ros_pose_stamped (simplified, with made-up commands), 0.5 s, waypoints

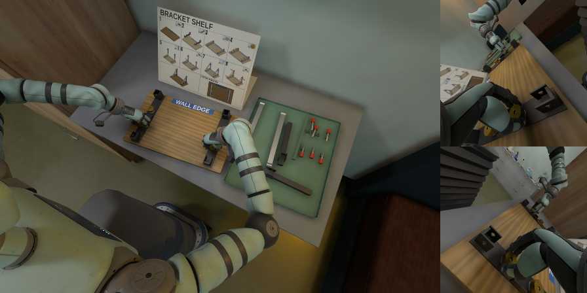R 487 -123 39, 0 -1 -100, -12 99 -1, 19, tips 13 23 104, 20 54 106, 5 55 105. L 449 191 36, 0 1 -100, -41 91 1, 18, tips 12 -23 104, 21 -53 105, 6 -55 105. Base. Camera 235 -332 833, 31 22 -92, 46 -89 -5
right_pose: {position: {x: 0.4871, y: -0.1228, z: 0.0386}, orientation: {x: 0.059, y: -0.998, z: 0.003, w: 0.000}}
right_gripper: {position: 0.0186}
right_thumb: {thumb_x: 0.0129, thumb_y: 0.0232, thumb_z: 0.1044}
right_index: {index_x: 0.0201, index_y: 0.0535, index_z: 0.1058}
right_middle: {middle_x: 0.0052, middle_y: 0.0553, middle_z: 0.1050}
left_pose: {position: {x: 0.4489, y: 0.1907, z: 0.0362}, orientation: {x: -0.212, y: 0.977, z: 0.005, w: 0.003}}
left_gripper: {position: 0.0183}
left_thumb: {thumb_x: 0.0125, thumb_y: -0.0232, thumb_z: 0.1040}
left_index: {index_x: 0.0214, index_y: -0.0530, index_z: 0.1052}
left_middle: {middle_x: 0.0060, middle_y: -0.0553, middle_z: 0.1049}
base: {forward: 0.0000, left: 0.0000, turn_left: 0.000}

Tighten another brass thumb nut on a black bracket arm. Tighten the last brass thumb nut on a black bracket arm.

right_pose: {position: {x: 0.4878, y: -0.1236, z: 0.0370}, orientation: {x: -0.445, y: -0.896, z: 0.006, w: 0.002}}
right_gripper: {position: 0.0037}
right_thumb: {thumb_x: 0.0131, thumb_y: 0.0429, thumb_z: 0.0975}
right_index: {index_x: 0.0183, index_y: 0.0430, index_z: 0.1025}
right_middle: {middle_x: 0.0045, middle_y: 0.0459, middle_z: 0.1016}
left_pose: {position: {x: 0.4498, y: 0.1905, z: 0.0358}, orientation: {x: 0.311, y: 0.950, z: 0.002, w: 0.002}}
left_gripper: {position: 0.0031}
left_thumb: {thumb_x: 0.0149, thumb_y: -0.0419, thumb_z: 0.0977}
left_index: {index_x: 0.0188, index_y: -0.0418, index_z: 0.1015}
left_middle: {middle_x: 0.0053, middle_y: -0.0448, middle_z: 0.1010}
